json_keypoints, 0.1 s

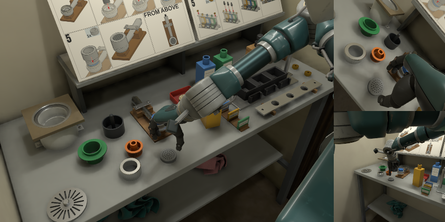R 491 -138 67, 0 0 -100, 100 8 0, 64, tips 15 7 124, 24 86 125, 6 86 125, -10 40 66, -21 39 59. Camera 84 276 680, 53 -54 -66, -73 -68 -3
{"arm": {"points": [490.6, -138.3, 187.0, 449.1, -141.3, 67.0, 532.4, -134.8, 67.1], "thumb": [15.0, 7.5, 124.3], "index": [23.8, 85.8, 125.2], "middle": [6.1, 86.3, 125.1], "ring": [-9.9, 40.2, 65.5], "little": [-21.2, 39.4, 58.8]}}

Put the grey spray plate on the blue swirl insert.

{"arm": {"points": [488.1, -138.1, 162.4, 445.7, -141.9, 42.6, 528.9, -131.0, 42.3], "thumb": [15.1, 6.7, 124.1], "index": [23.8, 86.7, 125.1], "middle": [6.1, 86.5, 125.1], "ring": [-9.9, 39.9, 65.9], "little": [-21.2, 39.4, 59.8]}}
